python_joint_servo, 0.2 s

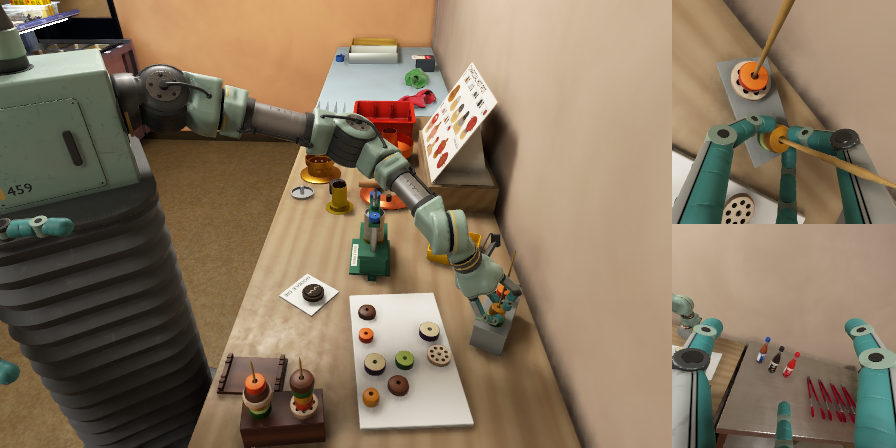R joints 47 20 -23 136 70 -83 140, 500 -6 506, 63 77 -7, 76 -63 -14, 142, tips 0 -82 147, 71 41 147, -71 41 147. L joints 43 68 -59 65 63 -63 -106, 487 721 103, 28 49 -82, 60 58 55, 22, tips 0 13 142, 23 -5 145, -21 -5 145. Torso joints 479. Base. Camera 886 129 764, -73 38 -57, 47 88 -2
right.servo_j([0.812, 0.346, -0.401, 2.368, 1.225, -1.452, 2.446])
right.gripper.move(0.142)
right.move_thumb(0.000, -0.082, 0.147)
right.move_index(0.071, 0.041, 0.147)
right.move_middle(-0.071, 0.041, 0.147)
left.servo_j([0.744, 1.187, -1.028, 1.132, 1.105, -1.100, -1.842])
left.gripper.move(0.022)
left.move_thumb(0.000, 0.013, 0.142)
left.move_index(0.023, -0.005, 0.145)
left.move_middle(-0.021, -0.005, 0.145)
torso.move(0.479)
base.move(0.000, 0.000, 0.000)

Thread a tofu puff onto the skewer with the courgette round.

right.servo_j([0.812, 0.347, -0.400, 2.369, 1.225, -1.452, 2.447])
left.servo_j([0.757, 1.184, -1.024, 1.116, 1.114, -1.103, -1.863])
left.gripper.move(0.027)
left.move_thumb(0.000, 0.016, 0.142)
left.move_index(0.025, -0.008, 0.145)
left.move_middle(-0.023, -0.007, 0.145)
